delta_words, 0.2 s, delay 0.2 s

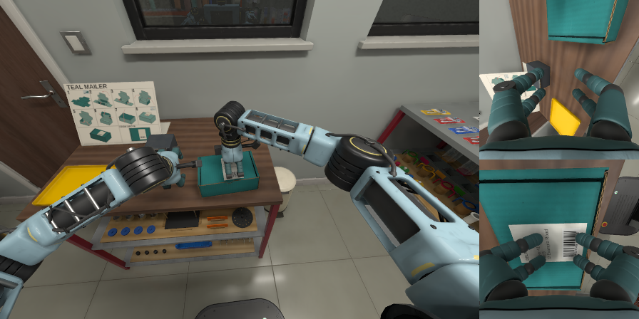R -25 469 400, 0 100 2, 17 2 -98, 40, tips 19 -28 112, 19 29 113, -19 29 113, -19 -28 112. L -196 392 347, -12 73 68, 13 69 -71, 43, tips 18 30 131, 19 -30 131, -19 -30 131, -19 30 131. Base. Head -6 46. Camera 1293, 0 72 70, 100 0 0

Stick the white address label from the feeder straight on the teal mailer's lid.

R left 1 down 9 away 5 tipnear 1 open 1t500500500i500500500m500500500r500499500 L left 55 up 6 away 10 tipnear 1 open 1t500500500i500500500m500500500r500500500 B500500500 E501500
